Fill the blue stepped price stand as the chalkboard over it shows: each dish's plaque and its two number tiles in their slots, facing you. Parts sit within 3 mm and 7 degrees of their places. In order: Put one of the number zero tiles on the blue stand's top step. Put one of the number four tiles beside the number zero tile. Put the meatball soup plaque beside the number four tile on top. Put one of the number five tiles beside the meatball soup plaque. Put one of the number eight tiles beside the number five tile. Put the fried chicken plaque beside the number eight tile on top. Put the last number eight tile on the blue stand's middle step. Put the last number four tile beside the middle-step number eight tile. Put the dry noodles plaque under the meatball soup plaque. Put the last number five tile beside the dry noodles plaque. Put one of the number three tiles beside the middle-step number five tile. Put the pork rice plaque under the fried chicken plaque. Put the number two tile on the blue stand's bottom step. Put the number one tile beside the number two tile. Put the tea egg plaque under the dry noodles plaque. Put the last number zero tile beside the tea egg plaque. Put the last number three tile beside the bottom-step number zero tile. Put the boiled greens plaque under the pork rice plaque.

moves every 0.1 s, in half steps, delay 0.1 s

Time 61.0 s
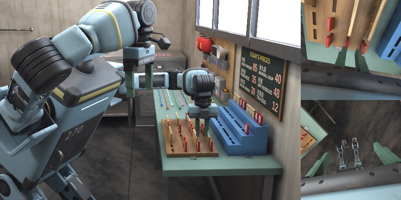C516 R491559467499600499459499409110e440529415 L547628542500600501600500502022e529581616

L494536499e497516501
L499520502e499508502
L502506501
hold
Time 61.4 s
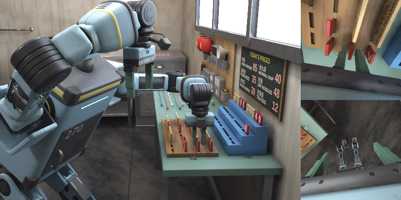C516 R491559467499600499459499409110e440529415 L546633542500600501600500502022e529583616

hold
L498500499
L498500499500500500478
hold
hold
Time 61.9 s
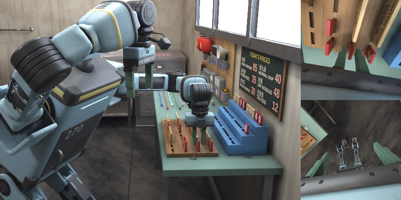C516 R491559467499600499459499409110e440529415 L546633542500600501600500502013e529583616

hold
L500496500
L500478500
L503456499
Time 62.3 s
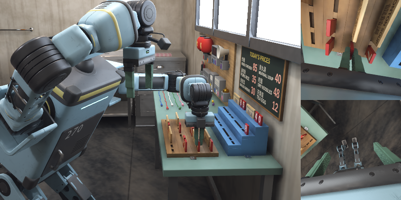C516 R491559467499600499459499409110e440529415 L546632542500600501600500502007e529582616

L513428502
L529412508
L554416516
L576436523
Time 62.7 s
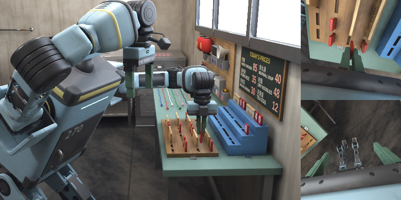C516 R491559467499600499459499409110e440529415 L550616543500600501600500502007e529576615

L594458527e505476485
L602476529e505480482
L606490529e506488474
L607498528e510488462
